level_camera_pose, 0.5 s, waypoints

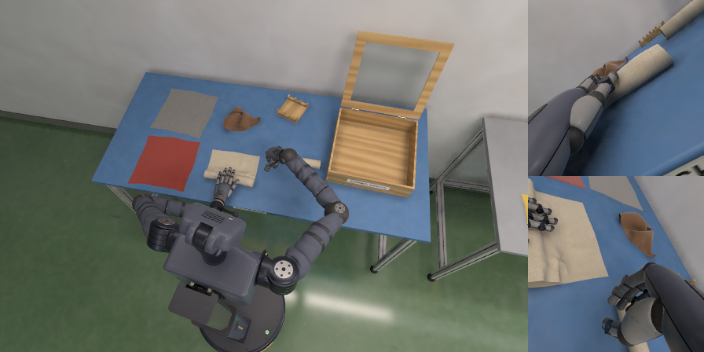R -8 1390 802, 0 100 0, -56 0 83, 18, tips 15 30 125, 21 63 125, 4 64 125, -12 63 122, -28 66 109. L -230 1524 736, 12 83 54, -18 55 -81, 30, tips 57 -103 76, 27 -143 97, 4 -152 104, -17 -145 97, -40 -124 84. Base. Camera 2341, -3 88 47, 100 4 0
R498847450500600500444500583018t500500500i500500500m500500500r500500500l500500500 L443881434512583554482555419030t500500500i500500500m500500500r500500500l500500500 B500500500

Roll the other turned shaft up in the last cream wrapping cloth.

Rm500499500 L441882428512584553482555418030t499499499m500499496l500500501
